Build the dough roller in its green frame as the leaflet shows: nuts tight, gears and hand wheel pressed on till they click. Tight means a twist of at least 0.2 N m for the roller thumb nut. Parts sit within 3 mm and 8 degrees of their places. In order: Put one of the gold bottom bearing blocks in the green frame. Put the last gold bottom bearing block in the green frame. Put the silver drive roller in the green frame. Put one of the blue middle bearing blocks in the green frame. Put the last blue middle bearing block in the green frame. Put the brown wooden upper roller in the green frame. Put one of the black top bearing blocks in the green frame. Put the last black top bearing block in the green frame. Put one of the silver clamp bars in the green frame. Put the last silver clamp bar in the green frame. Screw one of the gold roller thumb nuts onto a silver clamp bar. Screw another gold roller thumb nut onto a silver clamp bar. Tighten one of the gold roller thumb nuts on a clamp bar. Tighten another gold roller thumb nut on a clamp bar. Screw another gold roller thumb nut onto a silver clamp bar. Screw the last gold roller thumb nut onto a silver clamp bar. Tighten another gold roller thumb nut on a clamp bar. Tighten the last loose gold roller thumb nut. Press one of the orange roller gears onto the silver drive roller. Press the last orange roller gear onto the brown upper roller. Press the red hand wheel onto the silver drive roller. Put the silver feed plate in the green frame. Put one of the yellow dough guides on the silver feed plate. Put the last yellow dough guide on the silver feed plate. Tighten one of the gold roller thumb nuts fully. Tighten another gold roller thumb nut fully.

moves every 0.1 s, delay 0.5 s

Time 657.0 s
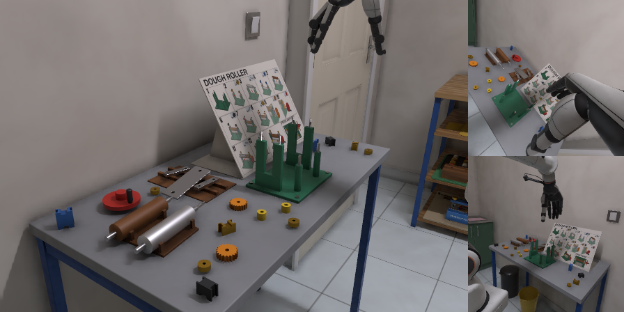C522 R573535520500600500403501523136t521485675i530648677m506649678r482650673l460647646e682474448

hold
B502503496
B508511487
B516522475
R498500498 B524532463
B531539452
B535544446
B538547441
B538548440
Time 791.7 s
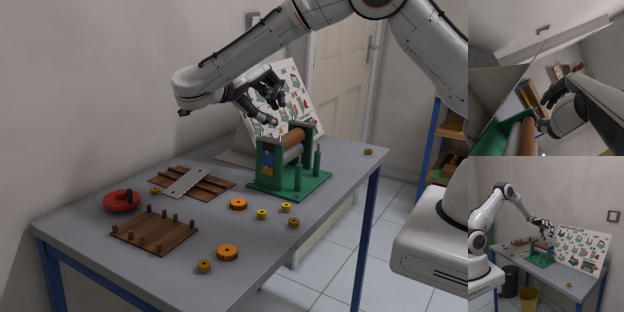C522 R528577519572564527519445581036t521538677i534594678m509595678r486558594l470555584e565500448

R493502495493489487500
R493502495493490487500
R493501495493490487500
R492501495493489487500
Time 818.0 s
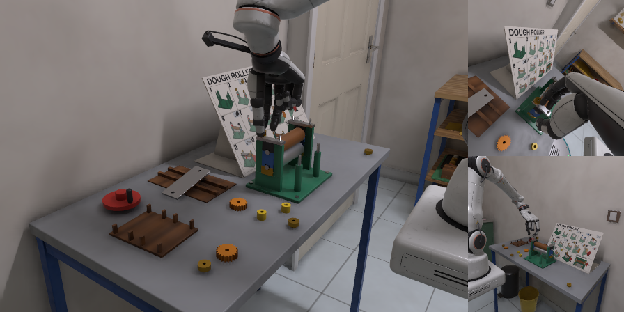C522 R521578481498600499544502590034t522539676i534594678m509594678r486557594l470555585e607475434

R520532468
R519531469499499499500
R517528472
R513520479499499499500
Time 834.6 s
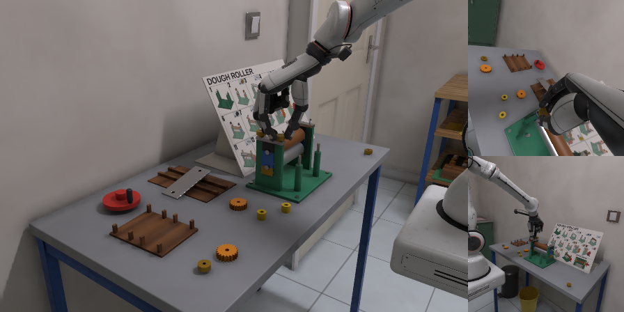C522 R530583489501600499401501516014t520548676i533585677m508583677r486559580l469559573e631473427

R499498498501516500500
R499498499501516500500t504517495i498493498
R499498499501516500500
R499498499501517500500
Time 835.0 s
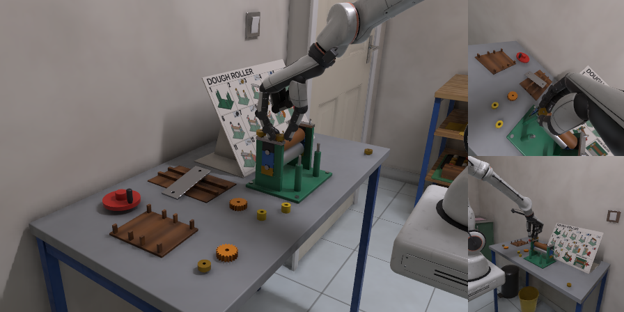C522 R530583489501600499410501544014t520548676i534585677m509583677r486561579l469560572e636474424

R499498499500517500500
R499498499500520500500
R499498500501524500500
R498498500501527500500
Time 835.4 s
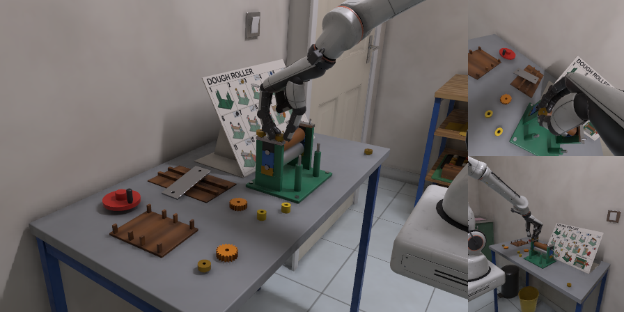C522 R530583489501600499422501562015t520549676i534585678m509584677r486561579l469560572e638474423

R498498500500534500500
R499498500500543500500
R498499501500549499500
R498499501500552499500
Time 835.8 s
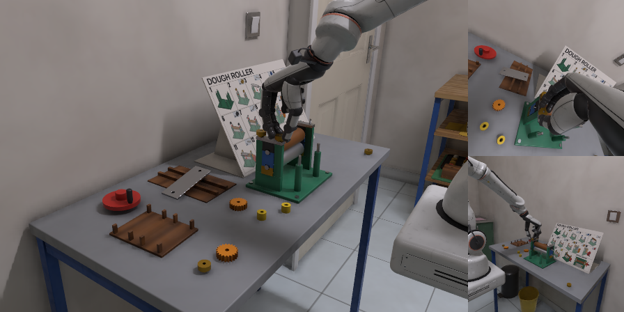C522 R530583489500600499447501585015t521549676i533586678m509584677r486561579l469560572e637474426

R499499502500553499500t503515495i499492497m500494498
R499499502500552498500
R499499502499553498500
R499499502499553499500t504517495
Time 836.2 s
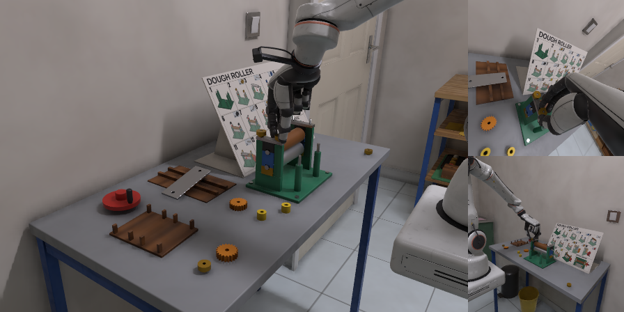C522 R530582489499600499505501600015t521549676i533586678m509584677r486561579l469560572e624473432

R500499502499554500500i498492497
R501499502499553500500
R501499502499546500500
R501499502499538500500t505515495
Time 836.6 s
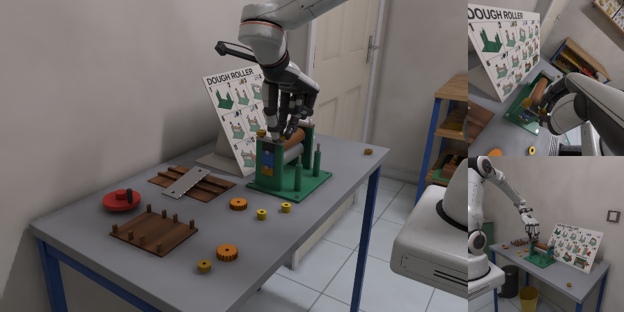C522 R530582489500600500575500566015t520548676i534585677m509584677r486561579l469560572e600477438

R501499501499525500500t502507498i499497499m500497499
R502499501499511500500t500499500i500501500m500499500
R502499500500503501500m500501500
R501499500t501498500i500502500m500502500
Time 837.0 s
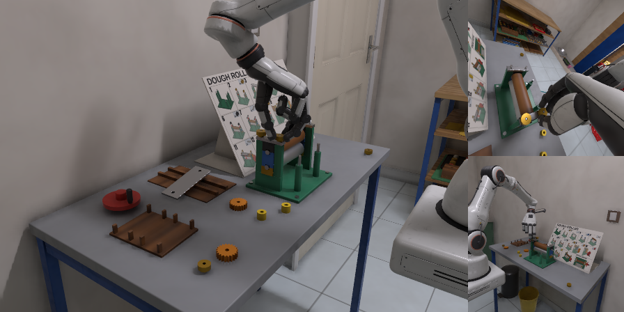C522 R529582490500600500600500496015t520549676i534585677m509584677r486561579l469560572e586484448

Rt501498500i500502500m500503500
Rt501497500i500504500m500504500
hold
Rt500498500i500502500m500503500r500499502l500499502
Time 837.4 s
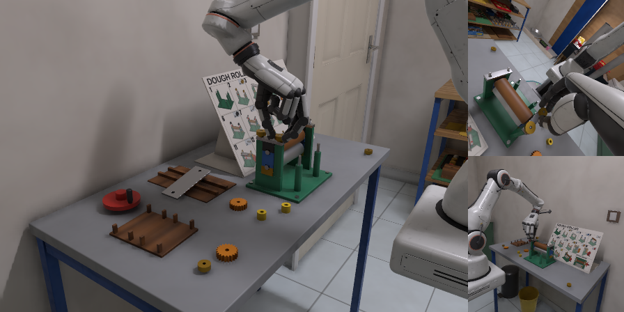C522 R529582490500600500596500474018t519547676i534587677m509585678r486561579l469560572e585486451

R502499500500496500500t501498500i500499500r500495505l501496504
R502499500500483500500i500499500r500498508l500498506
R501499500500469500500r500499505l502497506
R501498499500457500500i500501500r500500503l501499508
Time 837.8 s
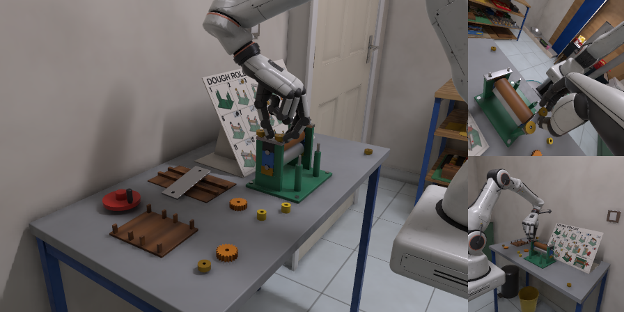C522 R529582490500600500596500474025t520544676i534591678m509589678r486561579l469560572e585486451

R501498499501450500500r500500503
R501498499501447500500r500500503
R501499499501447500500r500500503l500500502
R502498499501447500500r500500503
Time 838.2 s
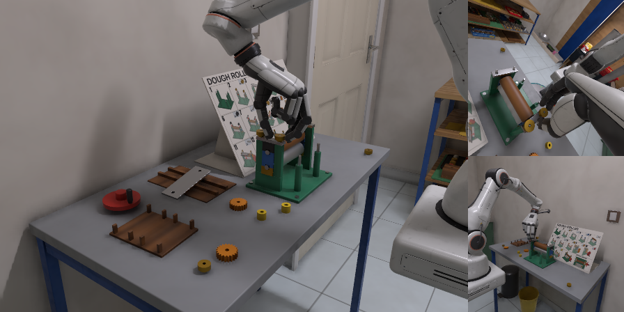C522 R529582490500600499600500498027t521542676i534590678m509591678r486558587l469556578e586484448

R502498499501447501500r500500503
R502498499501447501500r500500503
R502498499501448501500
R502498499501449501500
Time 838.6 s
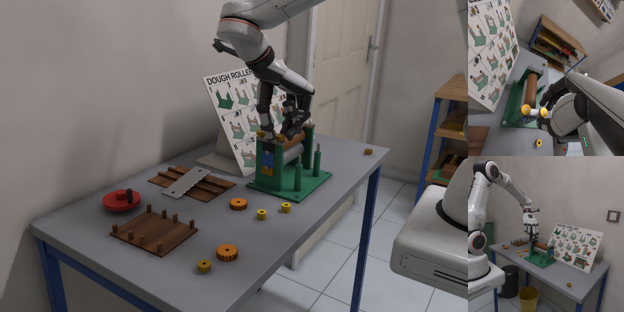C522 R529583490500600499573501568028t521542676i534591678m509591678r486557590l470555584e600477438

R502497500501453502500
R501498500501462502500
R501498500500470502500
R501499500500474502500
